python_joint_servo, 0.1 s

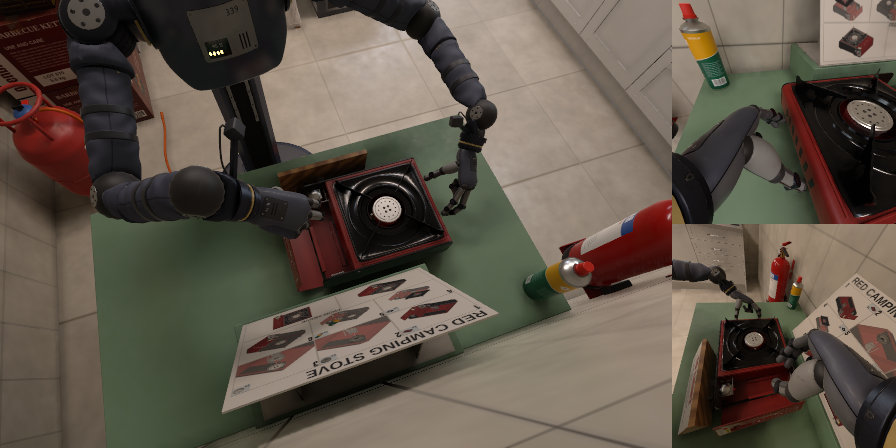R joints 62 18 -37 91 77 -90 14, 531 -1 293, -31 26 -91, 64 77 0, 24, tips 15 27 124, 23 66 126, 6 66 125, -10 41 66, -21 39 59. L joints 15 59 -19 82 102 -49 -5, 538 372 60, -3 -61 -79, -100 5 0, 96, tips 15 9 124, 24 -102 125, 6 -102 125, -10 -40 66, -22 -39 59. Torso joints 712. Base. Camera 821 -62 902, -35 16 -92, 41 91 1
right.servo_j([1.090, 0.318, -0.654, 1.596, 1.343, -1.566, 0.240])
right.gripper.move(0.024)
right.move_thumb(0.015, 0.027, 0.124)
right.move_index(0.023, 0.066, 0.126)
right.move_middle(0.006, 0.066, 0.125)
right.move_ring(-0.010, 0.041, 0.066)
right.move_little(-0.021, 0.039, 0.059)
left.servo_j([0.255, 1.028, -0.330, 1.427, 1.774, -0.853, -0.094])
left.gripper.move(0.096)
left.move_thumb(0.015, 0.009, 0.124)
left.move_index(0.024, -0.102, 0.125)
left.move_middle(0.006, -0.102, 0.125)
left.move_ring(-0.010, -0.040, 0.066)
left.move_little(-0.022, -0.039, 0.059)
torso.move(0.712)
base.move(0.000, 0.000, 0.000)

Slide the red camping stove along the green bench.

left.servo_j([0.254, 1.028, -0.331, 1.430, 1.772, -0.851, -0.092])
left.move_ring(-0.010, -0.040, 0.065)
